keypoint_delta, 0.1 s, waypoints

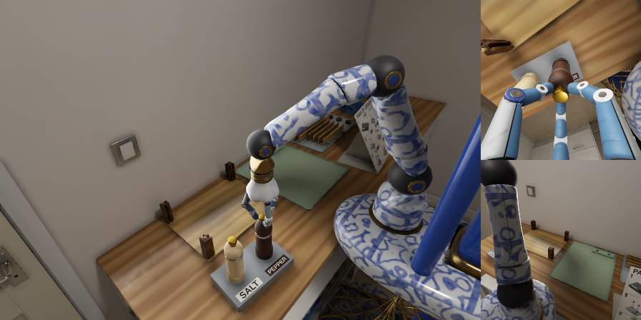R 31 607 585, 0 100 0, 97 0 -25, 26, tips 0 -22 146, 18 11 147, -18 10 147. Base. Camera 812, -3 56 83, 100 6 0

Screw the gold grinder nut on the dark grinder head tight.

R500500500519499499481499502t500504500i496497500m502498499 B501501500
